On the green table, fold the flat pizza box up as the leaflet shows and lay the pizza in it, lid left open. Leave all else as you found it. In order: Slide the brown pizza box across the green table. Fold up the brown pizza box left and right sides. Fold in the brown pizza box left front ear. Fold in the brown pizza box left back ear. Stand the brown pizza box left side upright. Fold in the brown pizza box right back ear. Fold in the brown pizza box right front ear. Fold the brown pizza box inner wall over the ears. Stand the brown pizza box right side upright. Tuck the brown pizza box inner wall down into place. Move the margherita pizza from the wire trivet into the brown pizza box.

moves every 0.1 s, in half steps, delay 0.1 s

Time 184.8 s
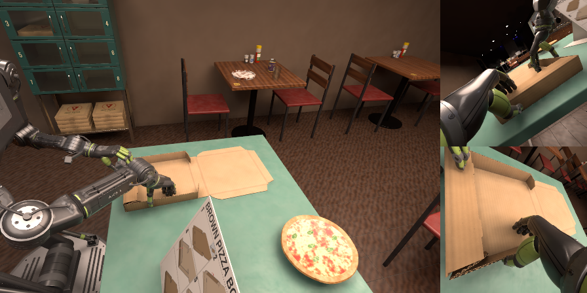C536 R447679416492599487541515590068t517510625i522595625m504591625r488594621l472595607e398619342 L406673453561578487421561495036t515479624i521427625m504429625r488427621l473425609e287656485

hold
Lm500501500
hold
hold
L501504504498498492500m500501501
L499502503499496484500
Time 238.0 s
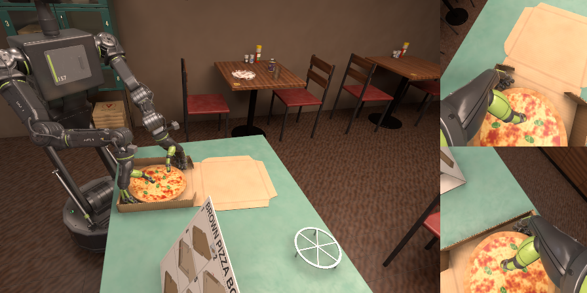C536 R434673420560580508448546428081t515499624i521595626m504596625r488591622l473595607e343630449 L460673456511580441447454429081t515501624i521405625m504405625r488407621l472404606e409630535

R495502497r498511498 Lr499492499
Rr498511499 Lr499492499
Rm500499500r498511499 L502500508
R493502498
Rr499511499 Lr498492499
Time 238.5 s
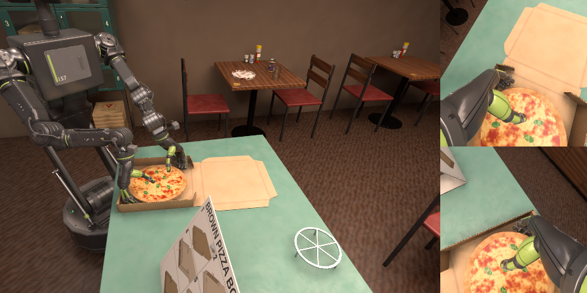C536 R434673420560580508448546428081t515499624i521595626m504596625r488594621l473595607e343630449 L460673456511580441447454429081t515501624i521405625m504405625r488405622l472404607e409629535

R493504498 L502502508
R492504496m500498500
Rm500499500 L503502510
hold
Rm500501500 Lr499493498
R492504496
hold
Rr498509498
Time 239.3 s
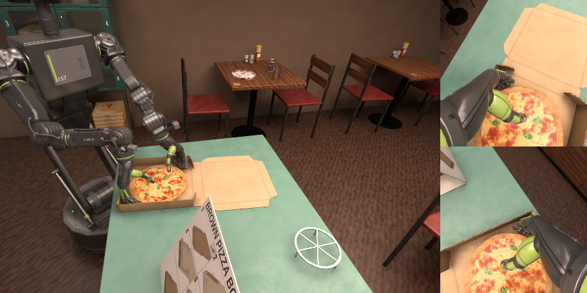C536 R434673420560580508448546428081t515499624i521595626m504595625r488596622l473595607e343630449 L461673456511580441447454429081t515501624i521405625m504405625r487404621l472404607e409629535

hold
R492496496 L503492510
R492480496 L503476510
R493458498 L500454508
R496436501r501498501e505480484 L499434503r500502501
R496424501500498500500r501493502e507474481 L497420503500502500500r501506501e520474496
